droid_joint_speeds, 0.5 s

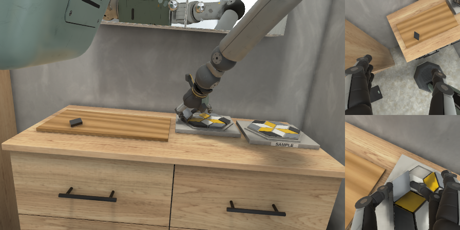R joints 97 48 -140 93 -5 -20 -172, 690 -305 54, 69 14 -71, 40 -89 21, 36, tips 0 -30 145, 23 87 140, 0 24 147, -23 88 139. L joints -53 107 86 144 -84 10 -138, 426 264 333, 41 -13 -90, -51 -85 -11, 126, tips 0 76 145, 23 -74 147, 0 -74 147, -23 -74 147. Torso joints 816. Base. Camera -208 -209 315, 96 -4 -29, -2 -100 7

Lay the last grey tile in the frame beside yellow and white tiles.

[-0.02, 0.01, -0.01, 0.02, 0.02, -0.02, -0.01, 0.84, 0.000, 0.000, 0.000, 0.000, 0.000, 0.000, 0.000, 0.000, 0.000, 0.000, 0.000, 0.000, 0.00, 0.00, 0.00, 0.00, 0.00, 0.00, 0.00, 0.00, 0.000, 0.000, 0.000, 0.000, 0.000, 0.000, 0.000, 0.000, 0.000, 0.000, 0.000, 0.000, 0.000, 0.000, 0.000, 0.000]
